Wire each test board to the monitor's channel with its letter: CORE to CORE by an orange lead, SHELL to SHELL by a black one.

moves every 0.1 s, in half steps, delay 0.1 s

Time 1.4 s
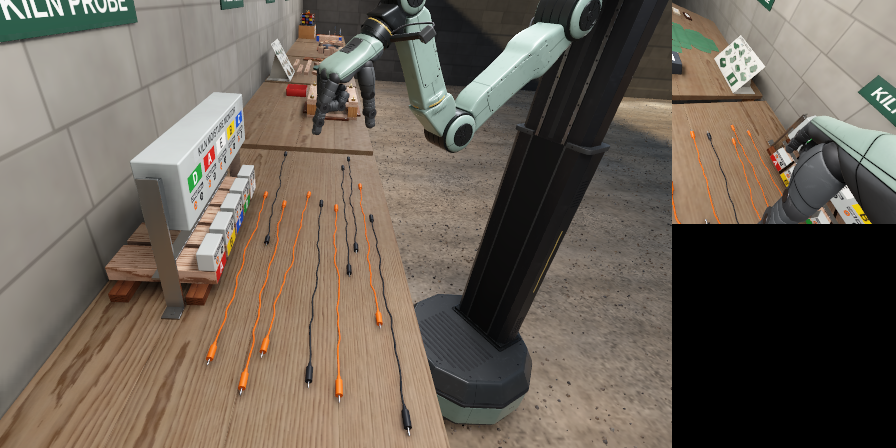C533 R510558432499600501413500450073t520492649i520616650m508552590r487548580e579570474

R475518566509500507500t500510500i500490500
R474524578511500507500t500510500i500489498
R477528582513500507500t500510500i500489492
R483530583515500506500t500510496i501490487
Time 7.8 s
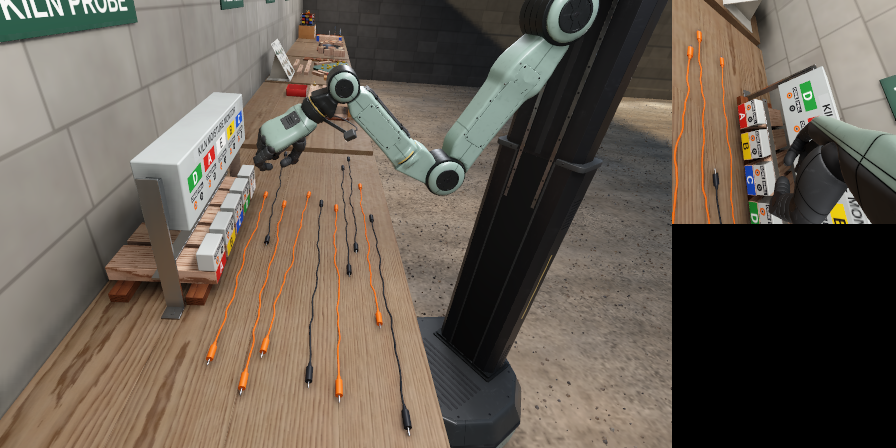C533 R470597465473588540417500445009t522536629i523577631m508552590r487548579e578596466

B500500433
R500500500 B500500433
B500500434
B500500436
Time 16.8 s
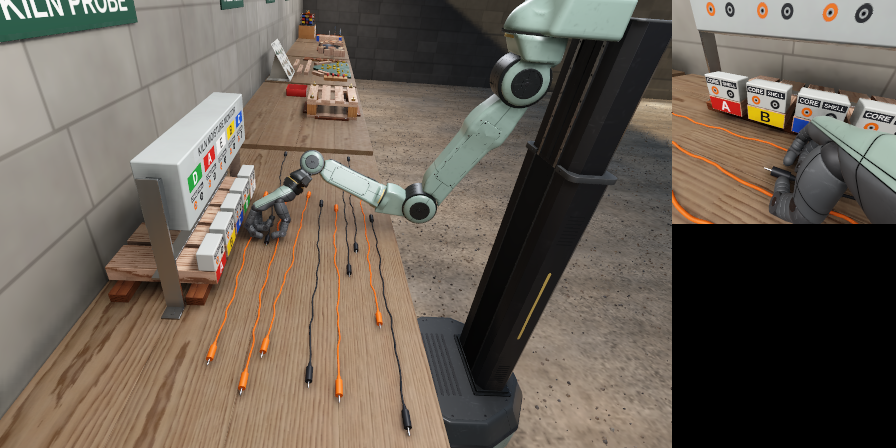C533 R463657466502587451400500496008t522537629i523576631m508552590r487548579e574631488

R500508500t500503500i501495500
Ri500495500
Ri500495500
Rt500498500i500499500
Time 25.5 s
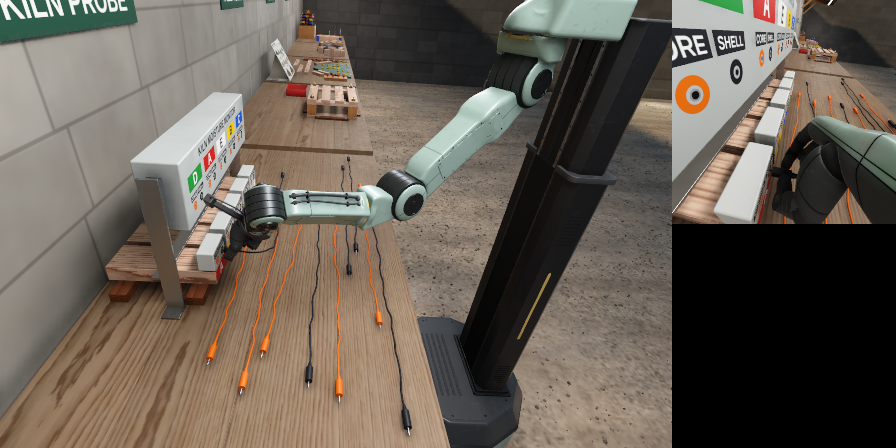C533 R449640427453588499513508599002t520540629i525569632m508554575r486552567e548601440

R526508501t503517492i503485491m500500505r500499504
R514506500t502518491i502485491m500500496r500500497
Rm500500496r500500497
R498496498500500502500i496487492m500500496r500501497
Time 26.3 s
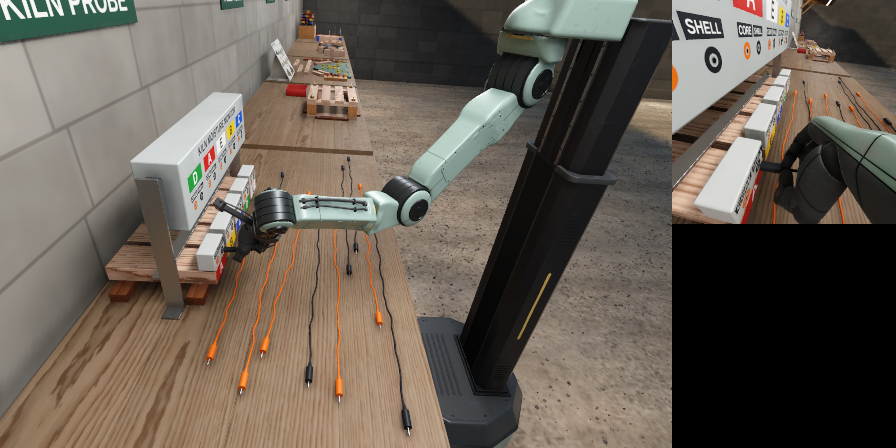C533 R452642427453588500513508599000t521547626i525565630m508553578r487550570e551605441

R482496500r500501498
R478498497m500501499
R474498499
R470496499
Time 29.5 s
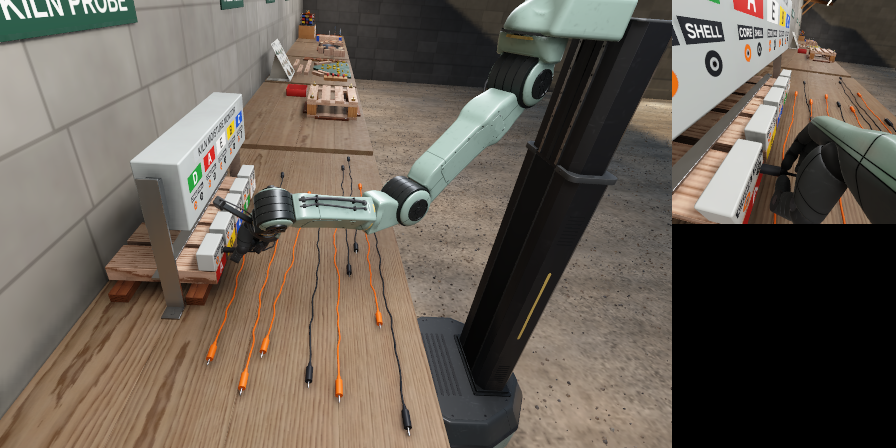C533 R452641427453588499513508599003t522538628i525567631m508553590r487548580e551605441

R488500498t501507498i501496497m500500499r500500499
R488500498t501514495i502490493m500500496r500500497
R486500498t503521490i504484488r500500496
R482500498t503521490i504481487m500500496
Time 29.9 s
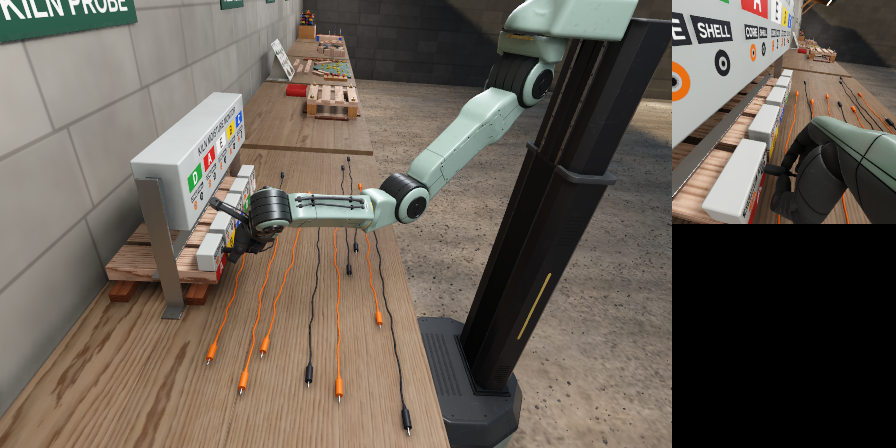C533 R450641427453588499513508599001t521540628i525566630m508553587r487548578e550603440

R480500497i504480487m500500496r500500496
R482498498m500500496
R484498498i504480488m500500496r500500497
Rt505520491m500500496r500501497
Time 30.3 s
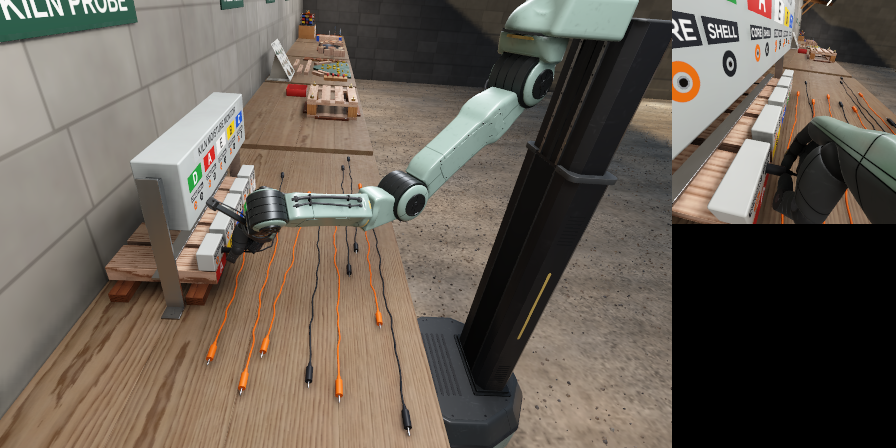C533 R449641427453588500514508599000t520541627i525566630m508553582r487548574e548601440

hold
Rt505520490m500500497r500501497
R486500498t504515493i503484491
R488500498t501505498i501494497m500500501r500499500
R492500498t500499500i500499500r500499502
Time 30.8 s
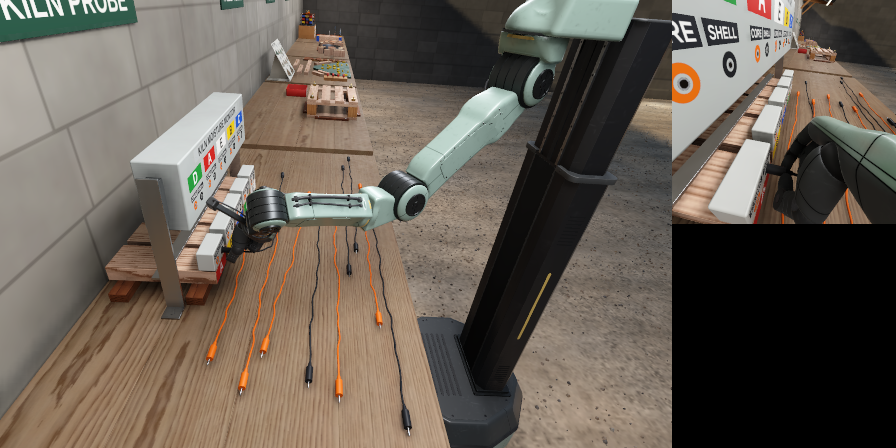C533 R449641427453588499514508599000t520542627i525567630m508553578r487550570e548602440

R498500500i499500500
R502500500t501499500
R504498500t501499500i500500499
R506492500t501497500i500502499
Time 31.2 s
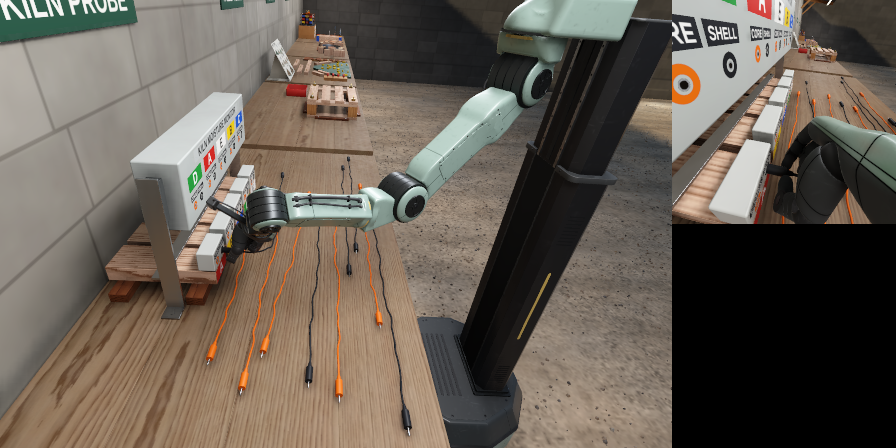C533 R449641427453588499513508599002t519540627i524569631m508553580r487549572e549602440

R508490500t501493500i499508498m500500503r500500502
R508490502t502494501i499509499m500499506r500500505
R510486508502496498500t502498501i499506500m500500507r500500506
R514482516504492496500t502501501m499500506r500500505
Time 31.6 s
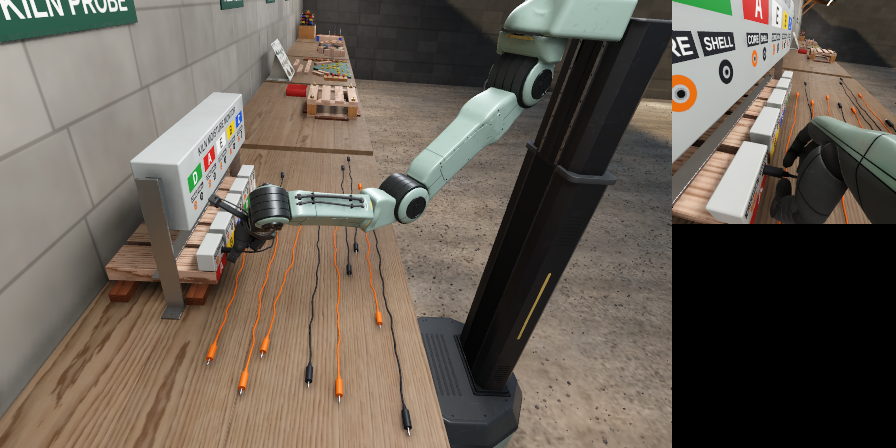C533 R450639427453588499513508599011t520534628i524575630m508552583r487548574e550603440

R515484528508486492500t501503501i500499501r500500503
R513486542510480490500m500500502
R511490552512476488500r500500501
R508494556514472486500m500500501
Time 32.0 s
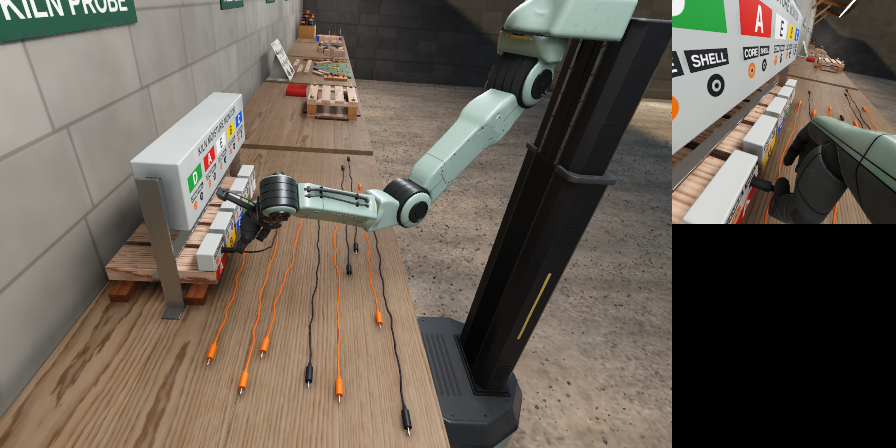C533 R454636433458591499503502600010t522535629i523577631m508552588r487548579e553609444

R508496558516472486500
R508498558516472486500
R508498558514470486500
R508500558514470486500
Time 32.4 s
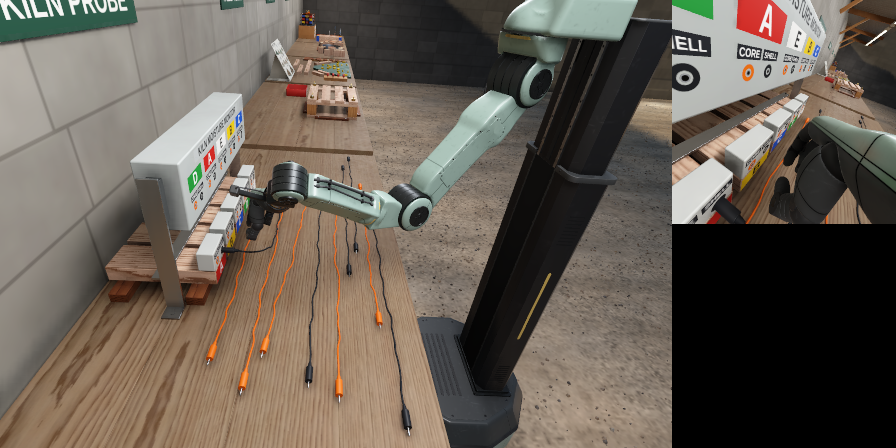C533 R456635446468595501481492598009t522536629i523577631m508552589r487548579e557615452

R506500558516472486500
R508502556516472484500
R509502556514470486500
R508502558514470486500
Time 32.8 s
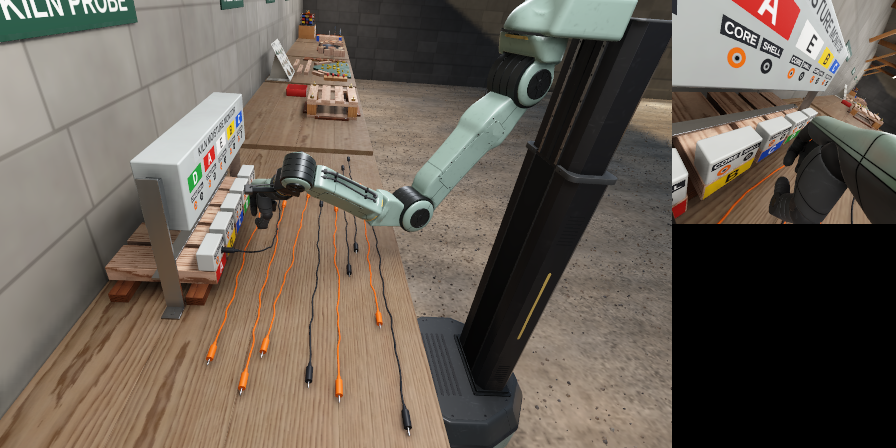C533 R458635459478597506458485589009t522536629i523577631m508552589r487548579e560621459

R508504558516472486500
R508504558516472486500
R508506556514470486500
R509506556514470486500
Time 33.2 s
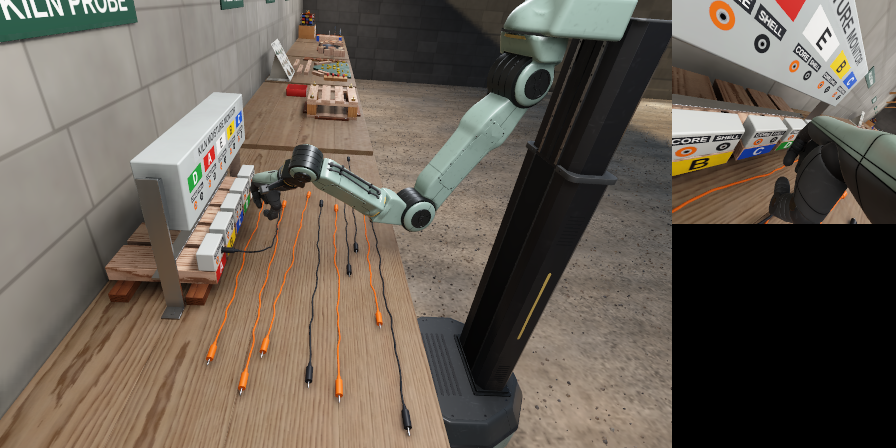C533 R461636472486598513437481575009t522536629i523577631m508552589r487548579e564625466

R509508556514472486500
R508508556514472486500
R510510556516470486500
R510510558516470486500
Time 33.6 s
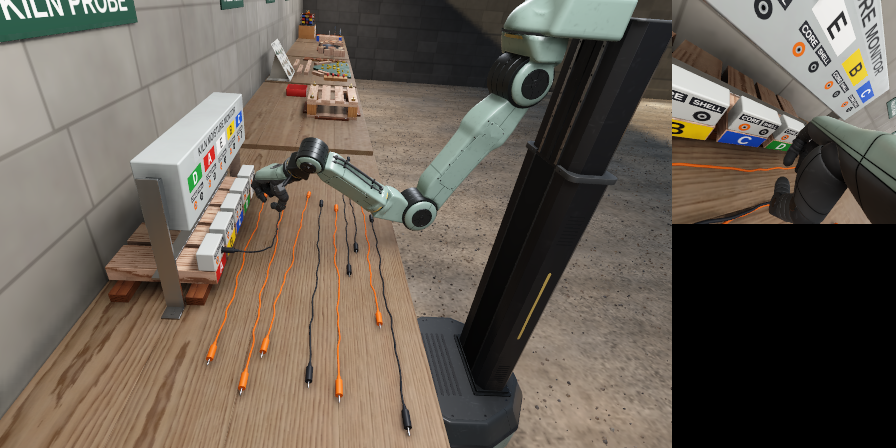C533 R463638485493597522420482557009t522536629i523577631m508552589r487548579e568628473

R511514556514472486500
R508512556514472486500
R509514556514470486500
R511516556514470486500
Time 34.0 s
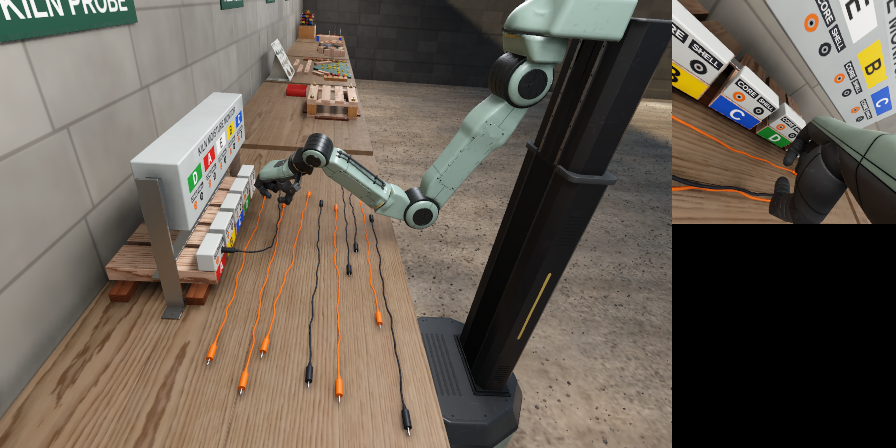C533 R465640498497595532407486535009t522536629i523577631m508552589r487548579e571630478

R510516556514472486500
R510514556514472486500
R511516550514474486500
R509514544512478488500
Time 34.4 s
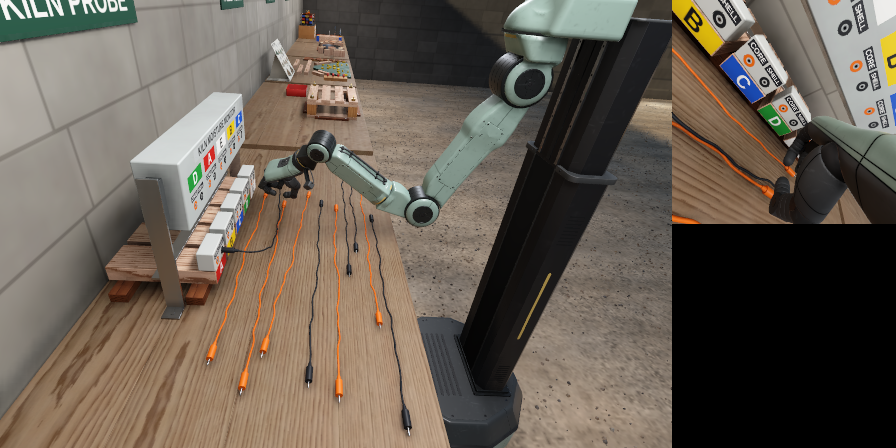C533 R467643511499591542401494512009t522536629i523577631m508552589r487548579e574631484

R505510530508484492500
R504506518504490496500
R502502508502494498500
hold
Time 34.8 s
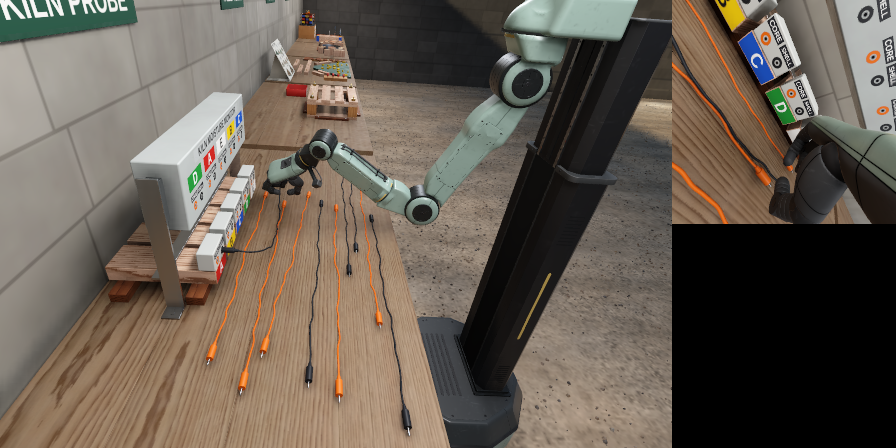C533 R469646519499588548400500498009t522536629i523577631m508552589r487548579e576632487

hold
hold
R500500500
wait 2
R500506502492502500500
R500510506484502500500
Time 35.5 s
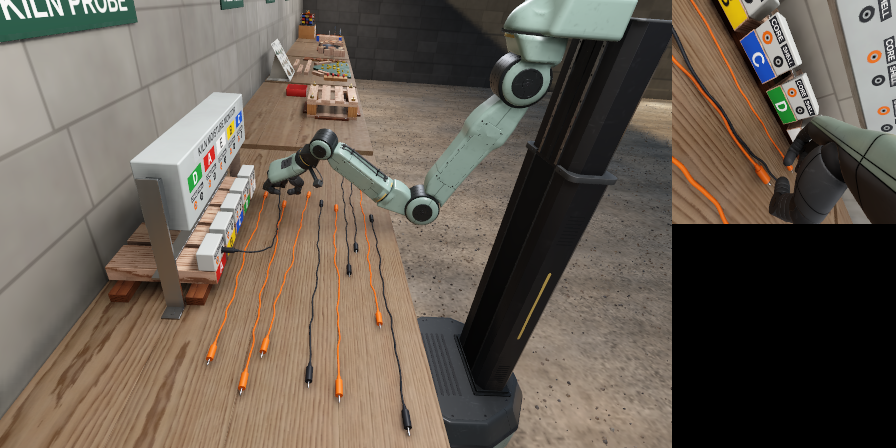C533 R469646519499588548400500497009t522536629i523577631m508552589r487548579e576632487

R500516508476502499500
R500522510468502499500
R500524512466502501500
R500524512466502501500
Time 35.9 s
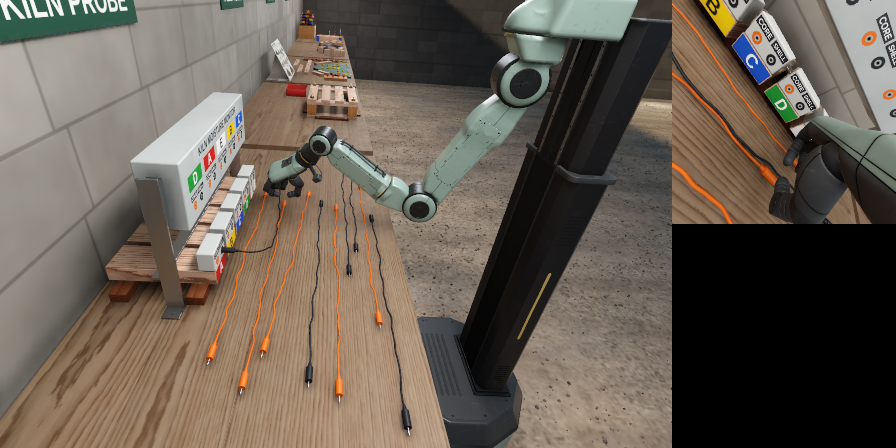C533 R469650520500595532400500499009t522536629i523577631m508552589r487548579e575631491

R500524508472502499500
R500524506482502500500t500501500i500498500
R500522502t500504500i500495500
R502518500498500500500
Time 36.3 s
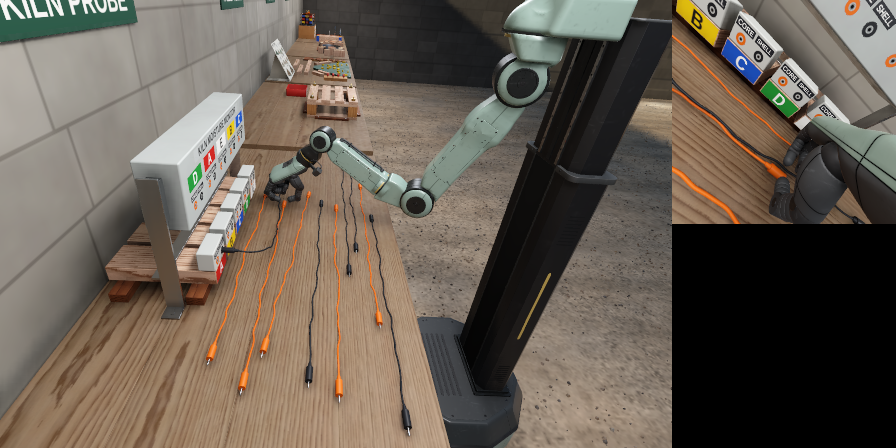C533 R469655521500599512400500501009t522536629i523576631m508552589r487548579e574631495

R502510500i501494500
Rt500502500i501494500
R500502500
Rt500503500i501494500
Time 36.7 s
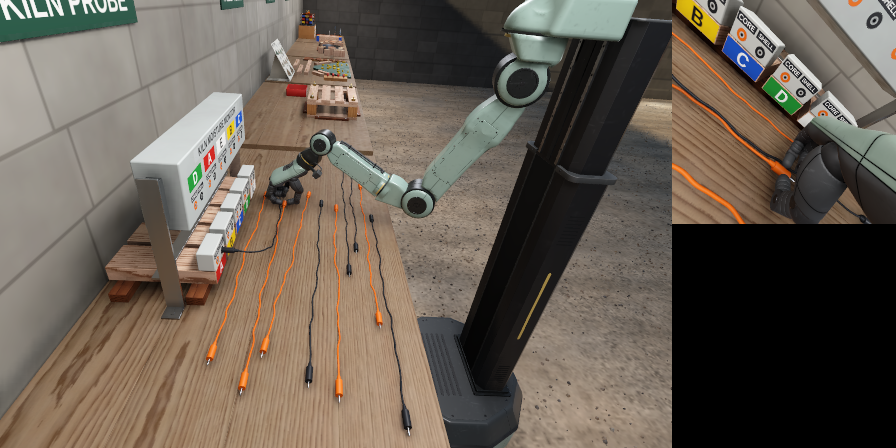C533 R469657521500599511400500501002t522540629i524570631m508552589r487548579e575631495

Rt500501499i500497499
Rt501504497i501495497m500500498r500500498
R502504500500500500500t501506497i501494497m500500496r500500496
Ri501494497
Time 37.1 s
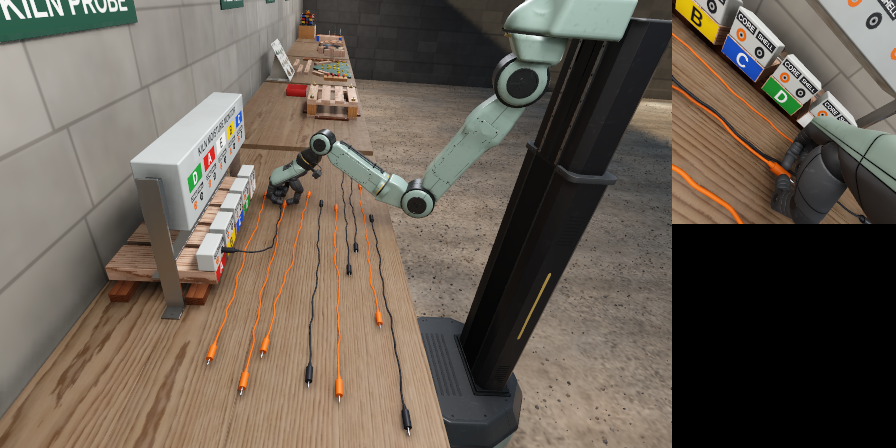C533 R469657521500599511400500501000t522540629i525568631m508552589r487548579e575631495

Rt501507497i501493497m500500496r500500496
Rm500500496r500500497
R502500500t501508496i502492496m500500496r500500497
R502494500t501509496i502491496m500500496r500501497
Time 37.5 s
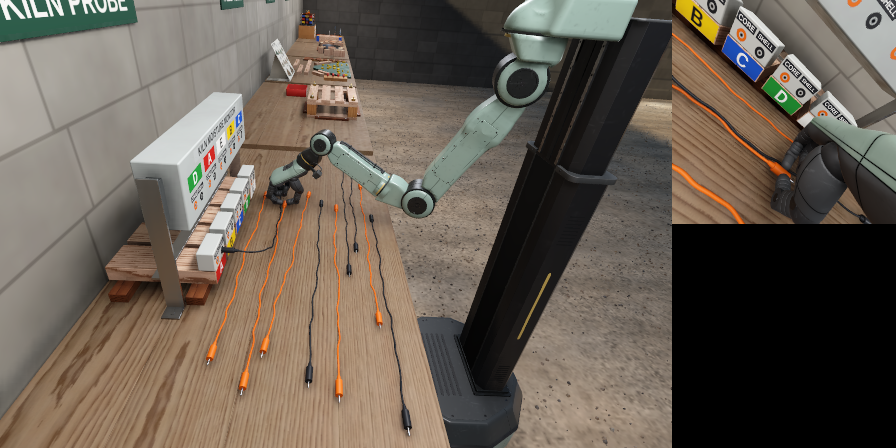C533 R469657521500599511400500501000t522541629i525568631m508552583r487549574e575631495

R512494506
R528498515t501510496i501490495m500501497r500501497
R534504517
R530506515m500501497r500501497
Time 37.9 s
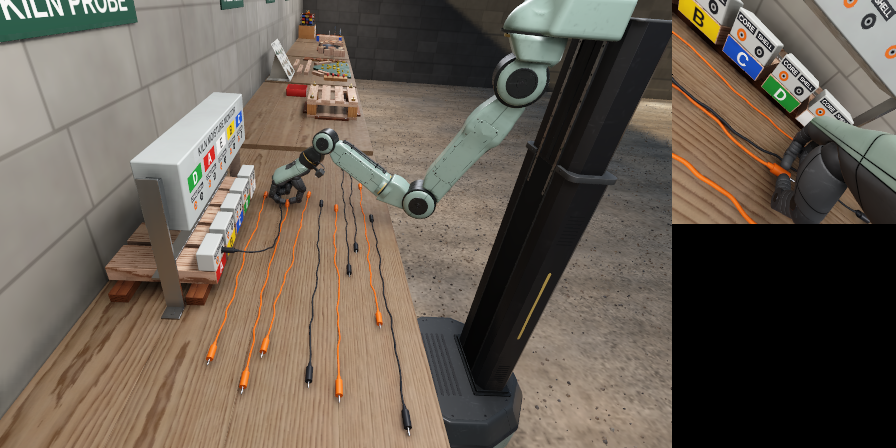C533 R472657522500599511400500501000t522541629i525567632m508553579r487550571e577632495

R520506511t501509496i501492495m500500499r500501499
R510504504t501502498i500500497m500499504r500499504
Rt500496499i499508498m500498509r500499506
R500500500t500493500i499511499m500499506r500499507
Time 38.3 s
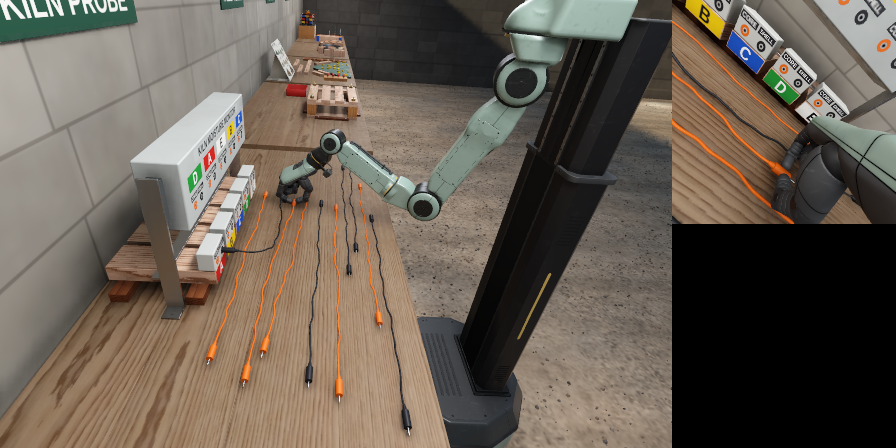C533 R477658525500599511400500501000t522541629i524568631m508553578r487550569e581633495

R498498500t500492501i499511501m500498505r500499507
R498496500t500495501i499505501m500500503
R500490500t500499500m500501505
R500482500r500500501
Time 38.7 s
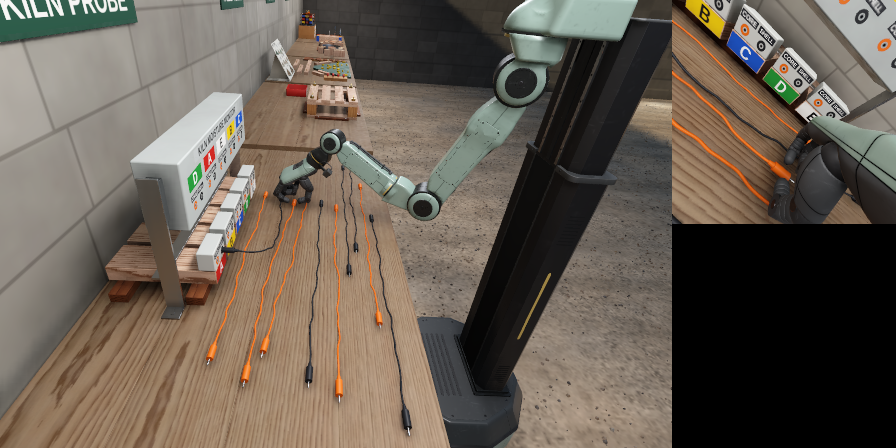C533 R476657525500599511400500501012t522534629i523579631m508551586r487548578e581633495

R500472500
R500462498
R500466498
R500482500
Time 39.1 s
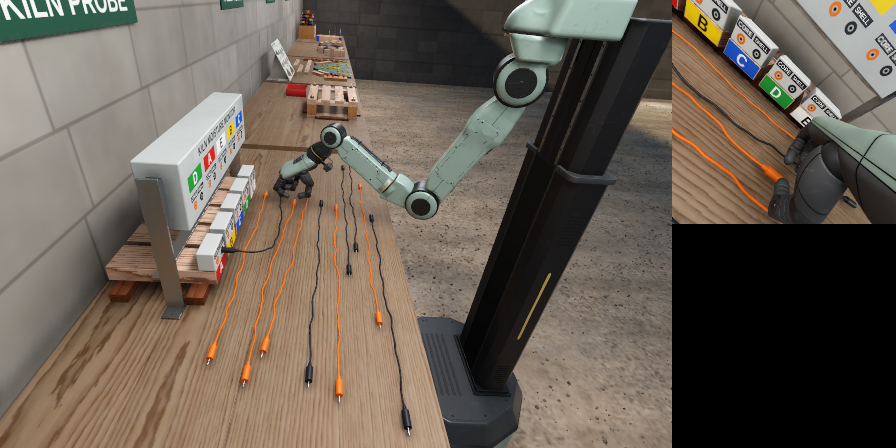C533 R476651525500599511400500501013t522534629i523579631m508552589r487548579e579632496

hold
hold
hold
R500494498504500500500
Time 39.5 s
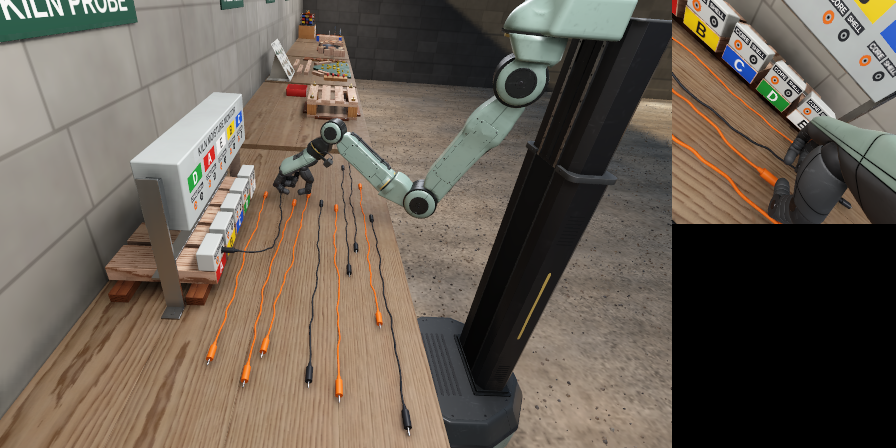C533 R476649525500599511400500501013t522534629i523579631m508552590r487548579e578632496

R500488496508500500500t500502499i500497499m500500499r500500499
R500486494516500500500t500501500i500498500m500501500r500500501
R500484492524500501500t500501500i500498499m500501500r500500501
R500488490528500499500t501504499i501496498m500500498r500500498
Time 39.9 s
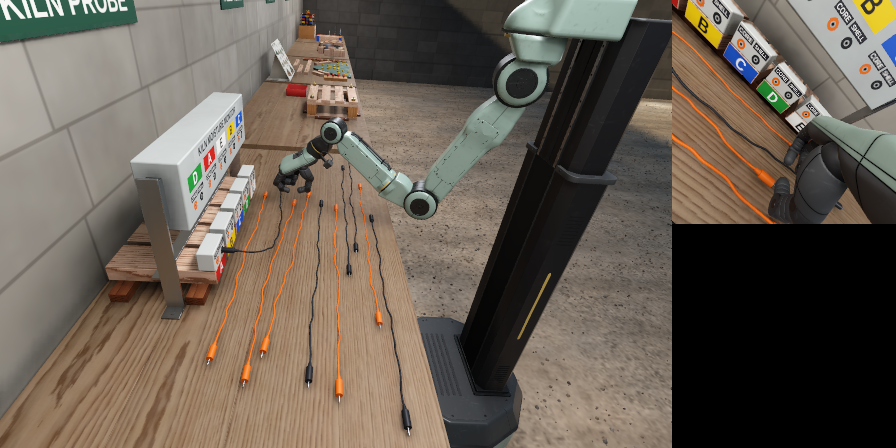C533 R476647524500598520400500501011t522535628i523577630m508553589r487548579e578632495

R502494490532500499500t500500501i500499500m500500501r500501500
R502502490532500499500t500502499i500497499m500499500r500500499
R500504492526500501500t500499501i500501501m500500502r500500501
R500502494518500500500i500501501
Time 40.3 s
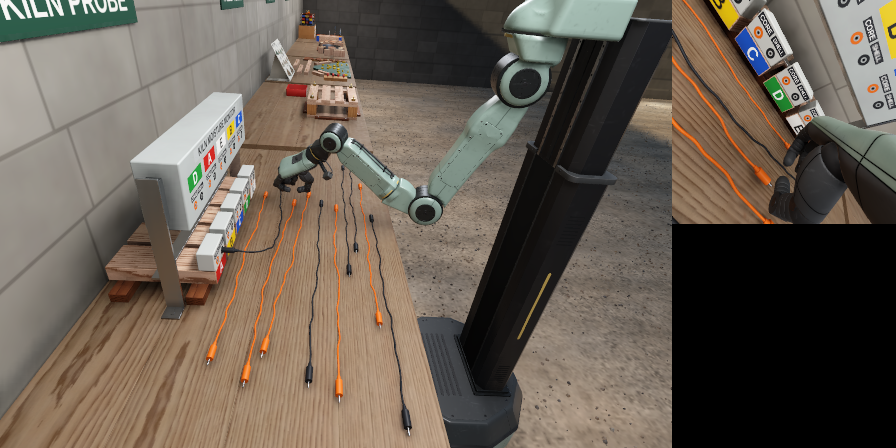C533 R477646523501591542400500501008t522537628i524575630m508552589r487549579e580634490

R502502496512500500500r500500501
R500500498506500500500
hold
hold
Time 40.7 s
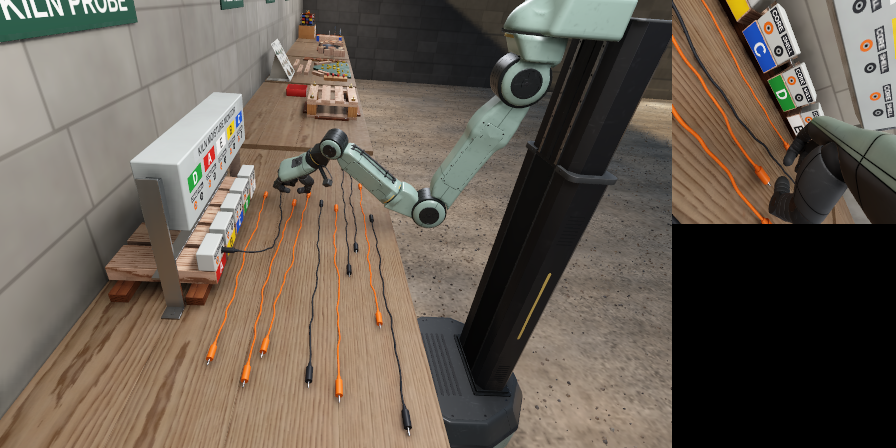C533 R477646523500587549400500501009t522536629i524576631m508553590r487549580e581634487

hold
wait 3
R500518502500498500500
R500536502
R502548500500498500500
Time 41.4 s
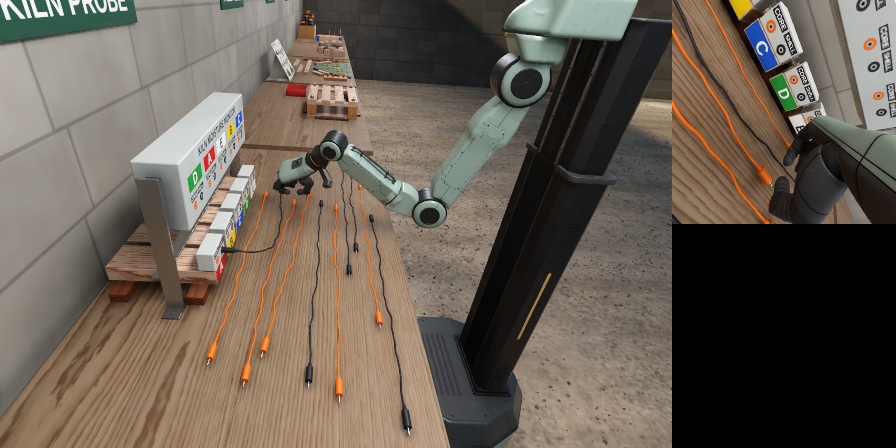C533 R477648523500587548400500500009t522536629i524576631m508553590r487549580e582635487

R502550500t500502500i500498500
R502538500500498500500t500505500i501495500
R500522500
R500510500i501495500
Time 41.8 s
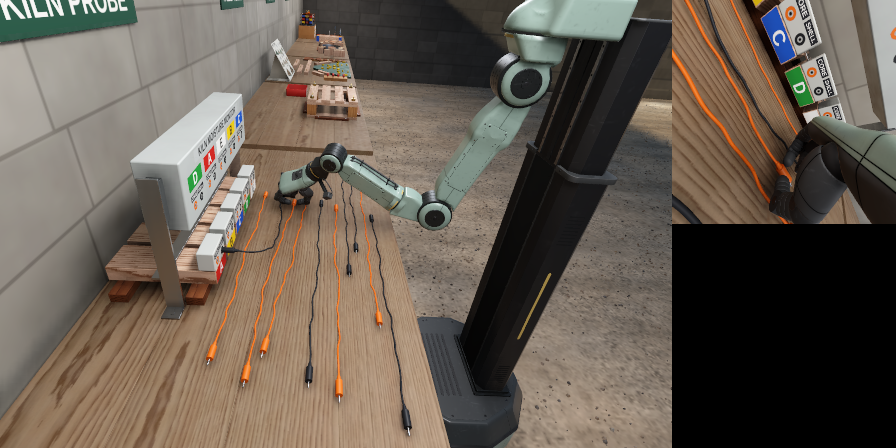C533 R477657523500587549400500499005t523539629i524573631m508553590r487549580e586636487

Ri500495500
Rt500502500
Rt500500499i500499499m500500499
Rt501505496i501495497m500500497r500500497
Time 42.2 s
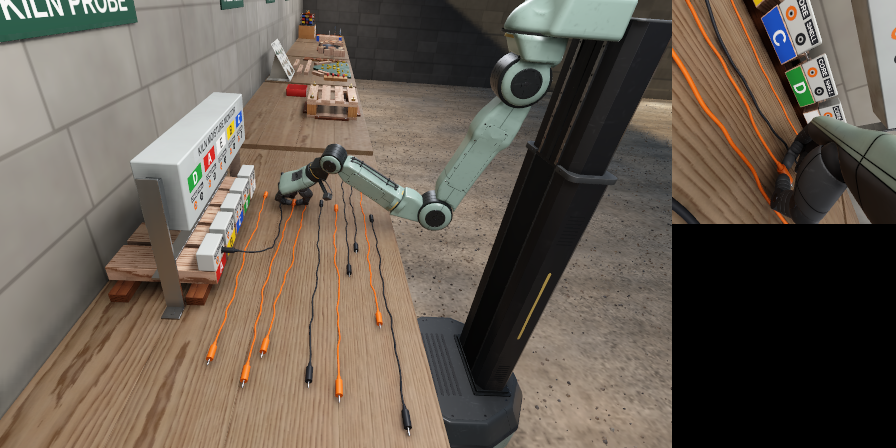C533 R477657523499587548400500499001t522541629i524570631m508553590r487549580e586636487

Rt501510493i502490494m500499496r500500496
Rt501512494i502489495m500500496
Rt501513494i502488494m500500496r500500497
Rt501512495i502488495m500500496r500500497
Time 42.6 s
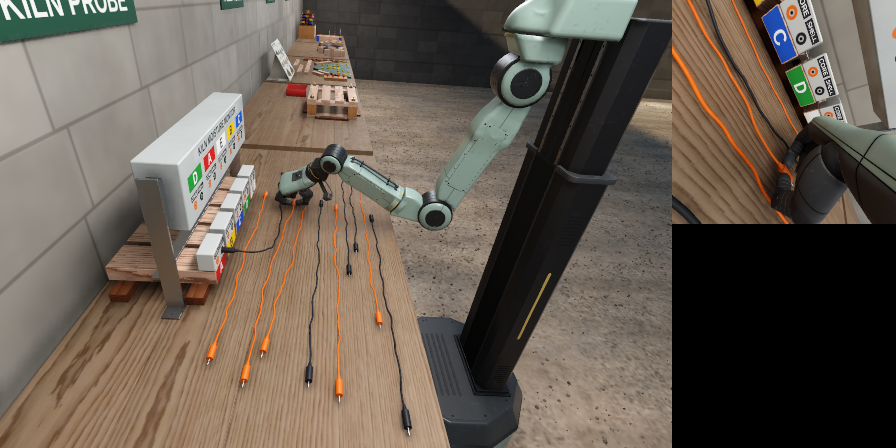C533 R477658523499587548400500499000t522541628i524570629m508552586r487549576e586636487

R502500500t502511495i502489495m500500496r500500497
R502496500m500500496r500500497
R502484498i502490495m500500496r500501497
R500468494500496500500t501507497i501493497m500500496r500501497
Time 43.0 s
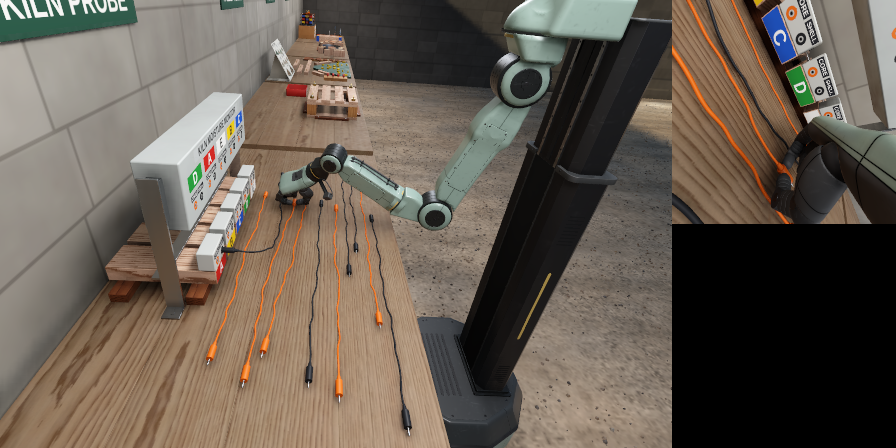C533 R477657523500588548400500499000t522541628i524569630m508553580r487549572e586636487

R500456488500490500500t501504498i501496498m500500497r500501497
R501454480498484502500m500501497r500501497
R499456470496476502500
R497460464496468502500m500501499r500502498
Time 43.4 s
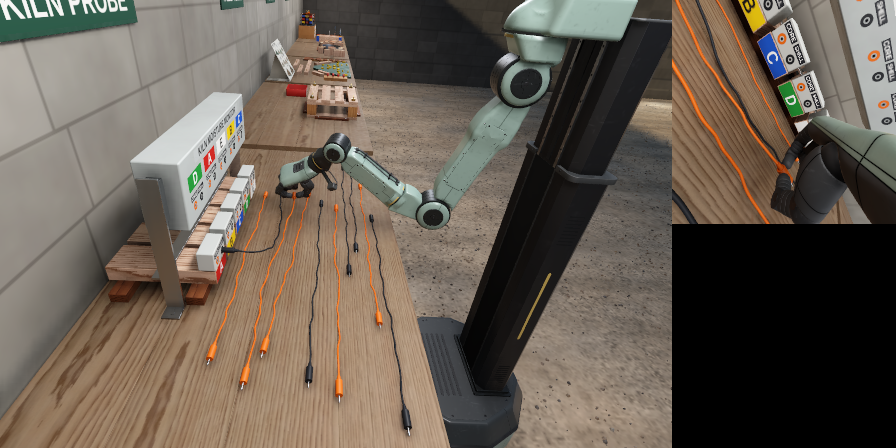C533 R477648519494588547401499489001t522541628i525569630m508553576r487550568e585636487

R495468460496466502500t501505498i501495498
R493474460496464502500t501507497i501494497
R491478460494464502500i501493497
R491482460494466502500t501509496i501492496
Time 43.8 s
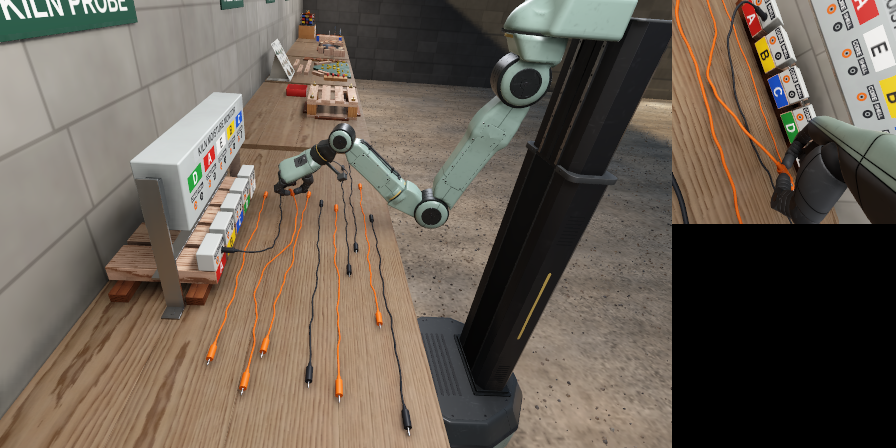C533 R475641510480589542407497463001t523541628i525569630m508554576r487552567e584635488

R489486460494466502500i501491496
R487490460494464502500t501510495
R485492460494464502500t501511495i502490495
R483494460494464502500
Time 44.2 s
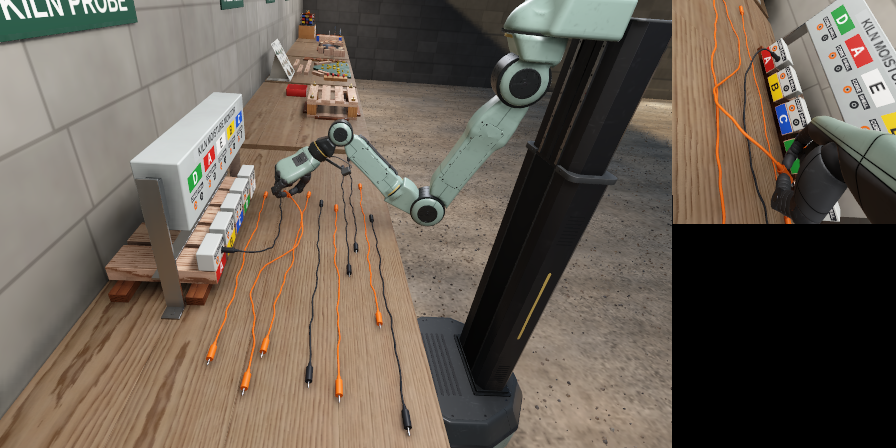C533 R472638500469590531420494440001t522541628i524569631m508554576r487552567e581634489

R483498460494464502500
R481498459494464502500
R481498459494464502500
R481500461494466502500
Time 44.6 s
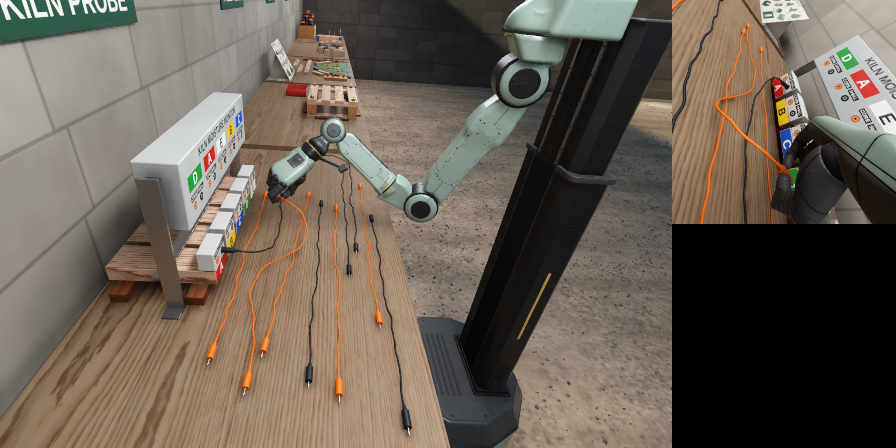C533 R467637491461590518440490421001t522541628i525569631m508554576r487552567e576632491

R481500461496466502500
R479500459496464502500
R479500459494464502500
R481498459494464502500
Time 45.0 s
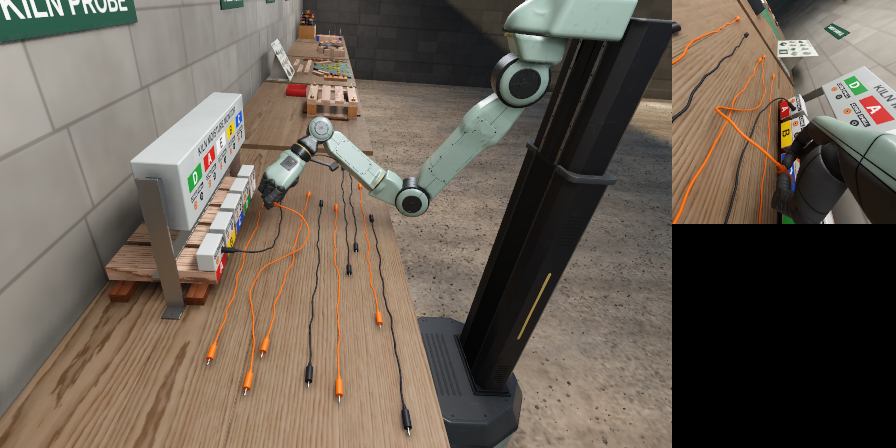C533 R463637481456590504464487408001t522541628i525569631m508554576r487552567e570629492

R481496459494464502500
R481496461494466502500
R477500467496470502500
R475504473496476502500
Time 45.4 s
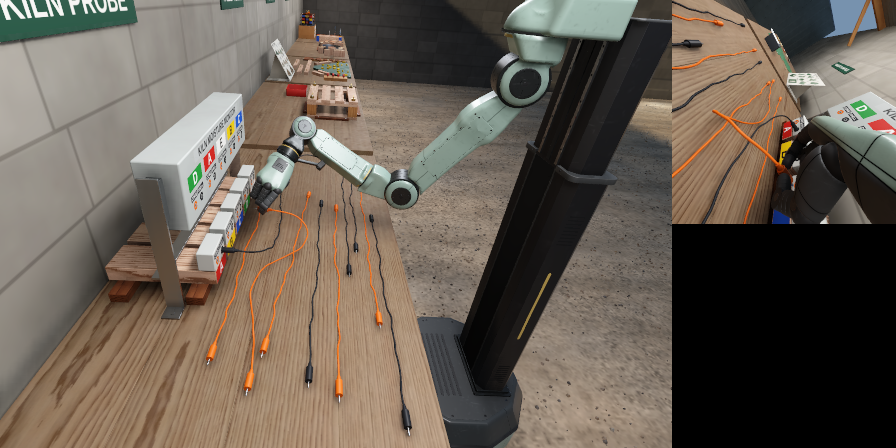C533 R458637472456589489490483402001t522541628i525569631m508554576r487552567e561623493

R472508481498484500500
R474510489498490500500
R480510495t502509496i501491495
R488508500t502508497i501492496
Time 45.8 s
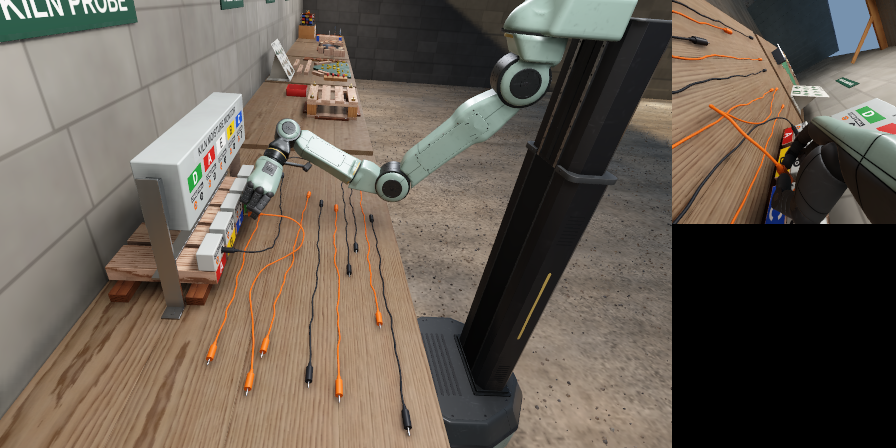C533 R453639468457589482501481402001t522541628i525569631m508554576r487552567e553617494

R494504500t502505499i501495498
hold
Rt501505498
hold
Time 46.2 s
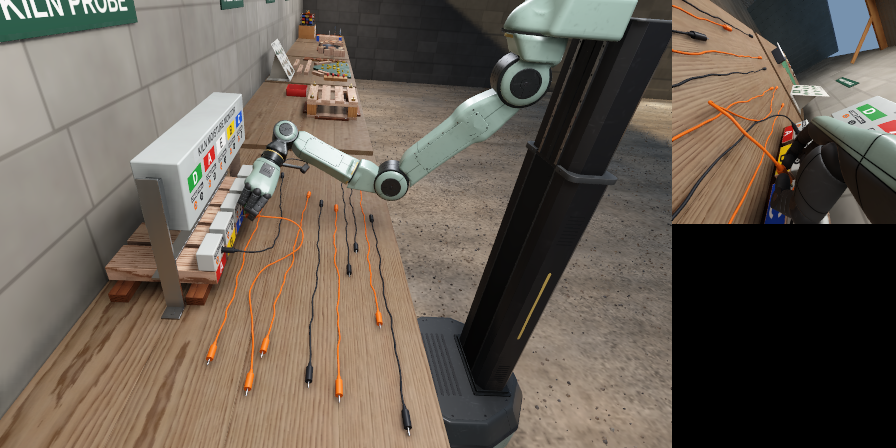C533 R451639468457589482501481402001t523541629i524569631m508554576r487552567e552617494

hold
hold
hold
R498498500502500506500t501507497i501494497
R494496502502498510500
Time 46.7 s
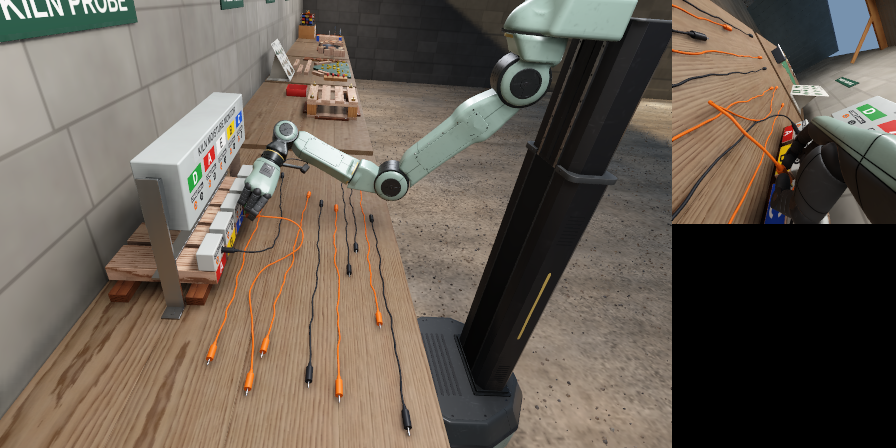C533 R451639468457588483501481402001t523541629i524569631m508554576r487552567e552617494

R492498502502498508500t501508496i501493496
R488500500
R488500500
R488500500
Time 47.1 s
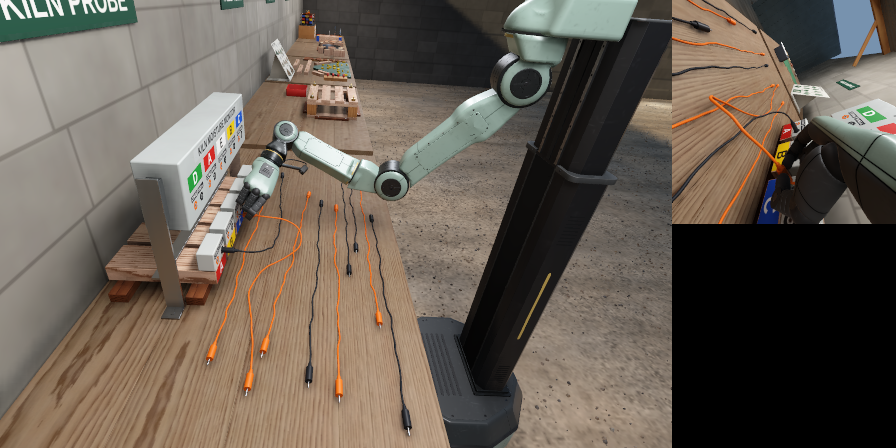C533 R449639468453586483503482402001t523541629i524569631m508554576r487552567e552617494

hold
hold
hold
hold
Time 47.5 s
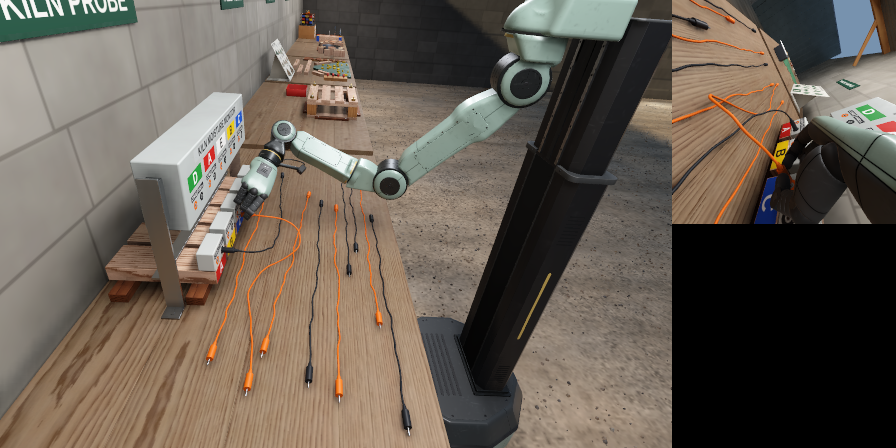C533 R448639468453586483503482402001t523541629i524569631m508554576r487552567e551616494

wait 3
R498500500t501509496i502491496r500500501
R496500500t501512494i502488494
Rt501514493i503487493
R496500500t501517492i503485491
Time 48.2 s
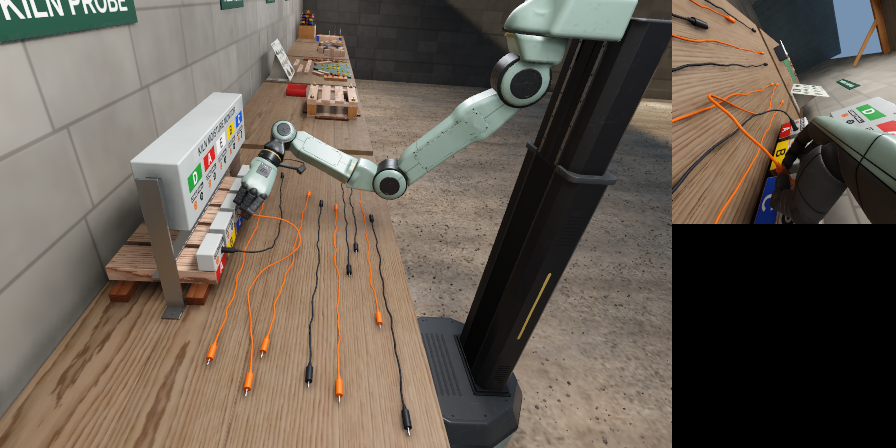C533 R448639468453586483503482402001t523541629i524569631m508554576r487552568e551616494

Rt502520490i504482489
Rt502522488i502481487
R494500498t503524486i503478485
R490500498t503527483i505477483r500500499
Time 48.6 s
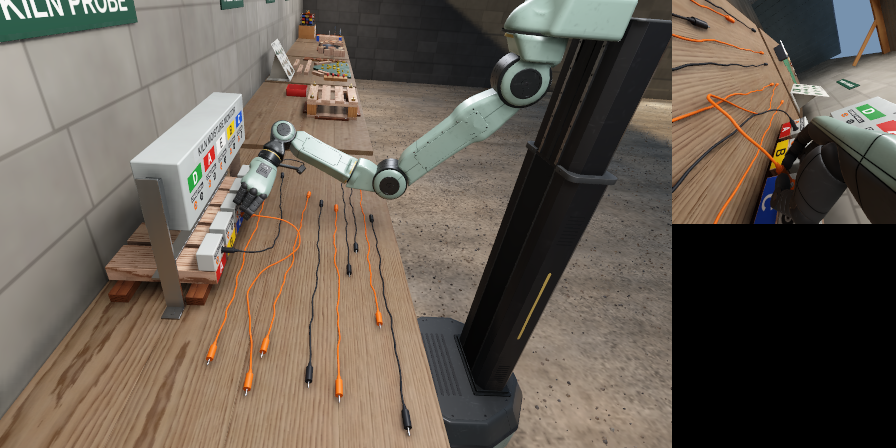C533 R448639468453586483503482402001t523541630i525568631m508554576r487552568e551615494

R490500500t503527483
R488498502
hold
R494500500
